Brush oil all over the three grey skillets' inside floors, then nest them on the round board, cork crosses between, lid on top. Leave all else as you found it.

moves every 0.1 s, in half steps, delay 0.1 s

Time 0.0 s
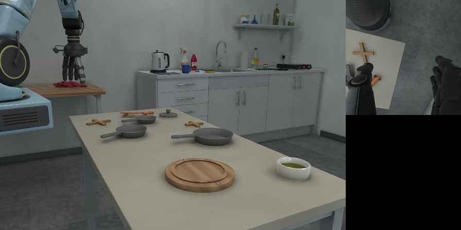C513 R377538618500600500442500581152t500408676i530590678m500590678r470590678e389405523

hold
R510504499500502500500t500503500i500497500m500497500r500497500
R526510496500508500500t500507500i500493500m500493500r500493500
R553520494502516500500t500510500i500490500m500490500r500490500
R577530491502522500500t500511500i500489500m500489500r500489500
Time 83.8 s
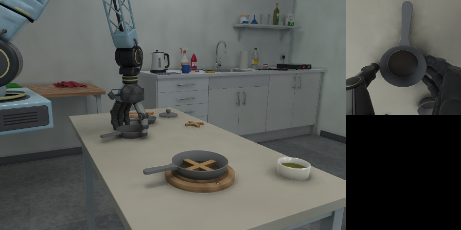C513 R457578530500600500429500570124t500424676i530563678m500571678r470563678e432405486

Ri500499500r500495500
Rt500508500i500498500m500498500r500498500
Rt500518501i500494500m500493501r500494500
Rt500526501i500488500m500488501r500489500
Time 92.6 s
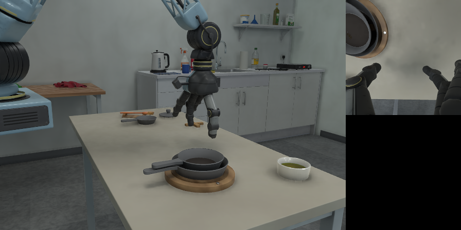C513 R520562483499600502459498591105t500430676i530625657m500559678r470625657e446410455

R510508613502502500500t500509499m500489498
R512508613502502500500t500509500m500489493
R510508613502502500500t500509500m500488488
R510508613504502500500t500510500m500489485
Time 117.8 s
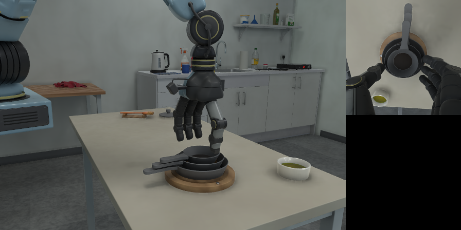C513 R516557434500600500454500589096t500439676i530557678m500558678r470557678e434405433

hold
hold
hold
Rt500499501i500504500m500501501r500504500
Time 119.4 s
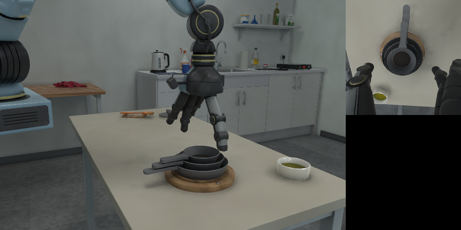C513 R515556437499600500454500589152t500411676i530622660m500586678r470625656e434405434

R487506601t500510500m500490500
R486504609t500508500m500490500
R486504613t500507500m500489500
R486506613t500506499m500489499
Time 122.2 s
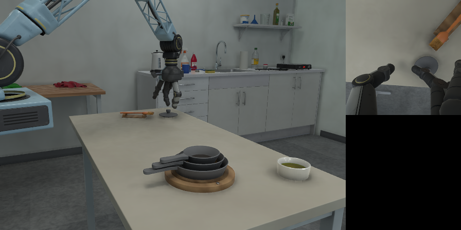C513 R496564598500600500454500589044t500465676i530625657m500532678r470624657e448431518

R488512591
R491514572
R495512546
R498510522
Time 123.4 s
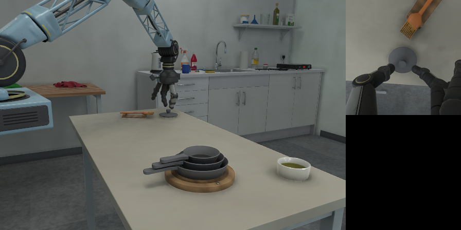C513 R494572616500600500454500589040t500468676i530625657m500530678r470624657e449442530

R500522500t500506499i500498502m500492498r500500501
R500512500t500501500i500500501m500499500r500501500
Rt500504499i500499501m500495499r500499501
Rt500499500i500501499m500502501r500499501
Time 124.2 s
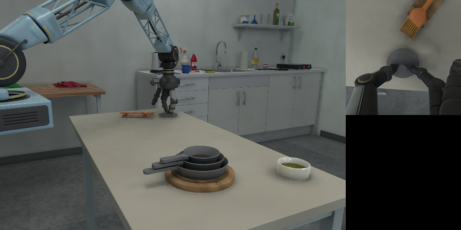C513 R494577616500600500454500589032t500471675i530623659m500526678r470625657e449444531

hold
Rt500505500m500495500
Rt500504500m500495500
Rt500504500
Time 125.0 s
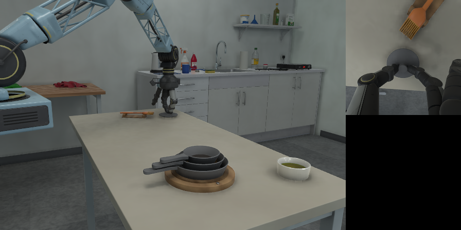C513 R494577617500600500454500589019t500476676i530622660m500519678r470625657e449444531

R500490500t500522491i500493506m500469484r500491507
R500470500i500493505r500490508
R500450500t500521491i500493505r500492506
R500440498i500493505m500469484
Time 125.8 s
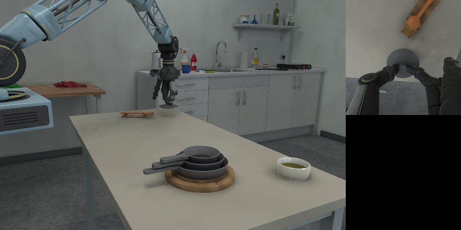C513 R494565616500600500454500589016t500478675i530606671m500518678r470605672e447438528

hold
Ri500498501r500504497
Ri500496502
R502490494
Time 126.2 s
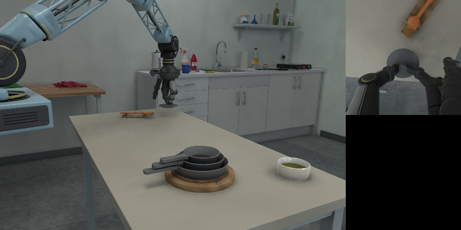C513 R494565616500600500454500589016t500478675i530606671m500518678r470603673e447438528

R503476482i500496502
R505468456i500496502
R509470424
R513478401
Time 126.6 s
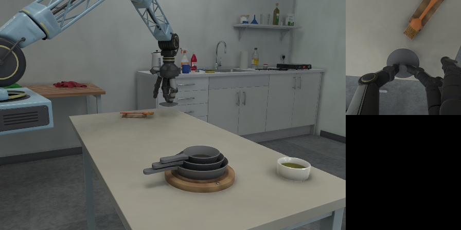C513 R495561611500600500454500589016t500478675i530601674m500518678r470602674e446432521

R514486391i500497501
R514492389
R514494387
R514494387i500497501
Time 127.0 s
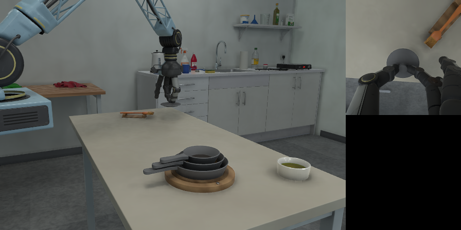C513 R497559588500600501454500589016t500478675i530597675m500518678r470602674e445421507

R514494387
R514494387
R514494387
R514492387
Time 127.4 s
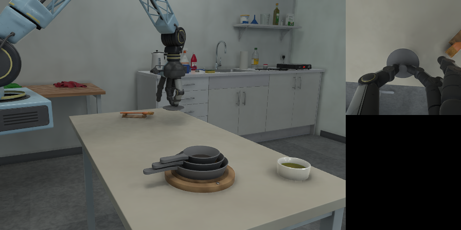C513 R500558568500600501454500589016t500478675i530595676m500518678r470602674e444416497

R514494389
R516494387
R514494387
R514494387
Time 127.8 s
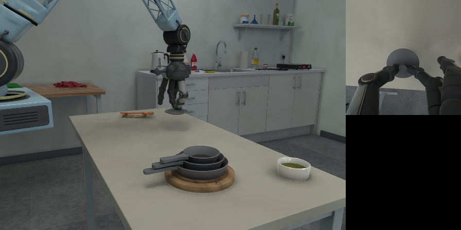C513 R503557544500600501454499589016t500478675i530595676m500518678r470602674e442410484

R514494387
R516494387
R514494387
R512494387
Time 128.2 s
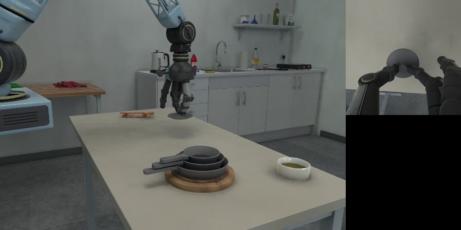C513 R506557518500600501454499589016t500478675i530595676m500518678r470602674e439405469

R514494389
R514494389
R516494387
R514494387
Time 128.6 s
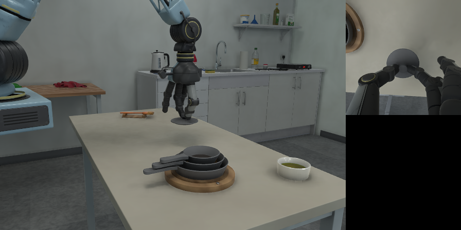C513 R509556495500600501454499589016t500478675i530595676m500518678r470602674e436403458

R514496387
R514494389
R514494389
R514494387
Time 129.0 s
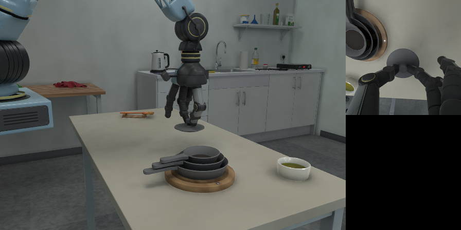C513 R512555471500600501454499589016t500478675i530595676m500518678r470602674e434403448

R514494387
R514494389
R511496395
R510502408
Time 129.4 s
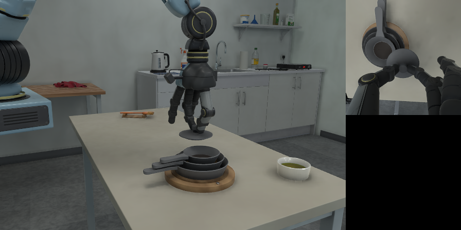C513 R514555448500600501454499589016t500478675i530595676m500518678r470602674e433404439

R509510428
R505512456498500500500
R501508480
R500502496
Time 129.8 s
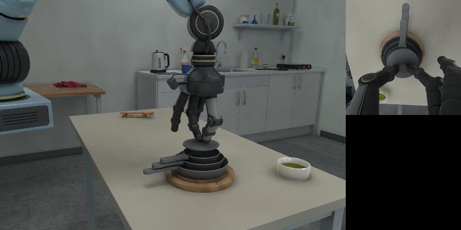C513 R516557435500600501454499589016t500478675i530595676m500518678r470602674e435405434

R500500500
hold
hold
hold
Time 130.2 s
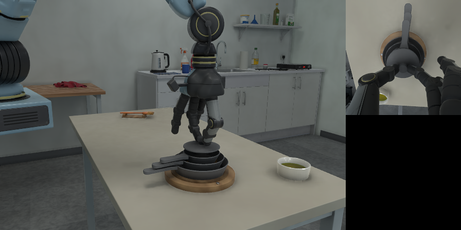C513 R516557435500600500454500589016t500478675i530595676m500518678r470602674e435406434

R500506500
R500514500
R500516500
R502512500
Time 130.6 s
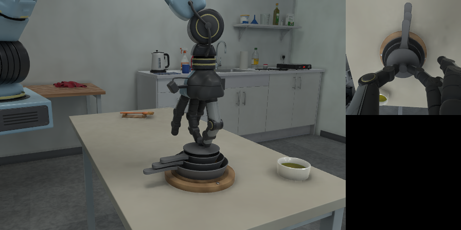C513 R516559435500600500454500589016t500478675i530595676m500518678r470602674e436406434

R500506500
R500502500
hold
hold
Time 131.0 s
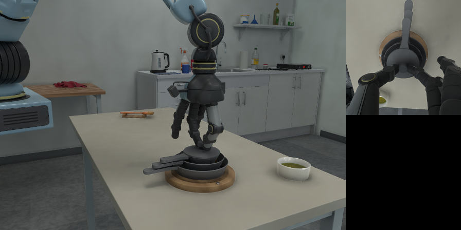C513 R516561435500600500454500589016t500478675i530595676m500518677r470602674e438407433

hold
hold
hold
R500504500t500511496m500484493r500503498
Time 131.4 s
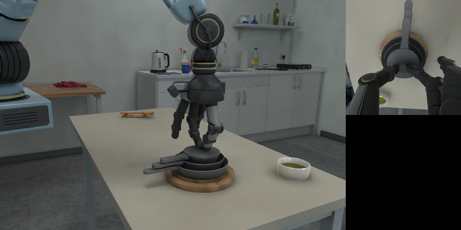C513 R516561435500600500454500589016t500478675i530595676m500518677r470602674e438407433

Rt500499500m500499500r500501500
Rm500501500
Rt500499500
Rt500499500
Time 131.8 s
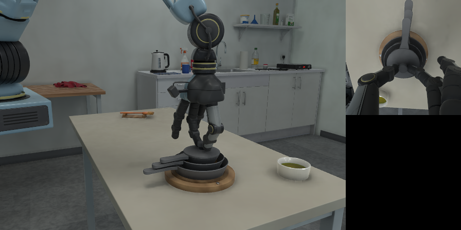C513 R516561435500600500454500589020t500477675i530595676m500520678r470602674e438407433

Rt500499500i500502499m500501500
Rt500495500i500507497m500506500r500505497
Rt500493500i500518490m500507500r500513491
Ri500520488r500515489
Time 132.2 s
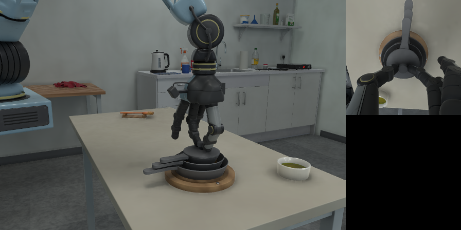C513 R516561435500600500454500589025t500474675i530599675m500523678r470604673e438407433

Rt500498500i500518488r500510492
R500490500i500514490m500501500r500511491
R500476500i500509493r500509493
R500456500i500506495m500499500r500508494
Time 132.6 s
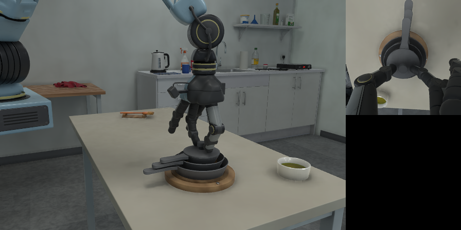C513 R516560435500600500454500589033t500470675i530621660m500527678r470619662e437407434

R500438500
R500426500i500504497
R500422500
R500432500i500503497r500501499
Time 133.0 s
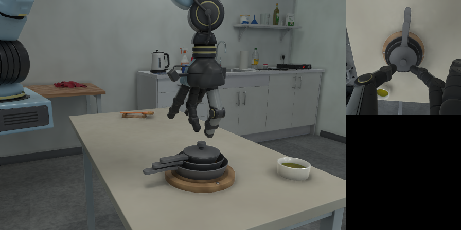C513 R516547435500600500454500589032t500471675i530623659m500526678r470624658e428401436

R500444500i500501499
R500462500
R500480500
R500492500r500502498
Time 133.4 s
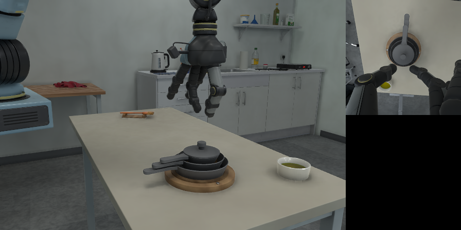C513 R516537435500600500454500589032t500471675i530625657m500526678r470623658e423399438

hold
hold
hold
hold
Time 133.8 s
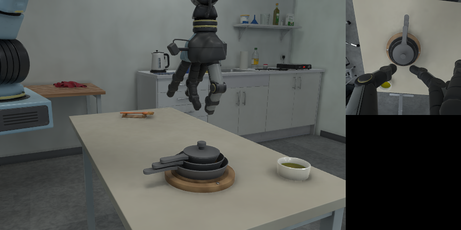C513 R516536435500600500454500589032t500471675i530625657m500526678r470623659e423399438

hold
hold
hold
hold
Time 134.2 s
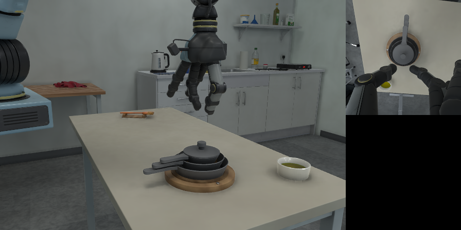C513 R516536435500600500454500589032t500471675i530625657m500526678r470623659e423399438

hold
hold
hold
hold
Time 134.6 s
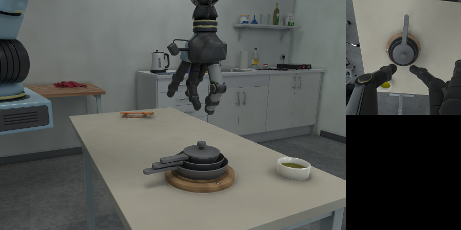C513 R516536435500600500454500589032t500471675i530625657m500526678r470623659e423399438

hold
hold
hold
hold
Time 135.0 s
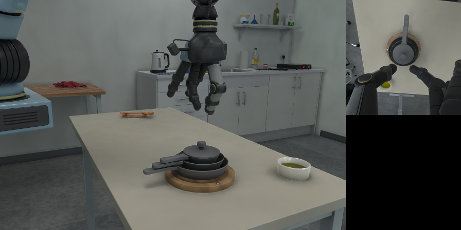C513 R516536435500600500454500589032t500471675i530625657m500526678r470623659e423399438

done
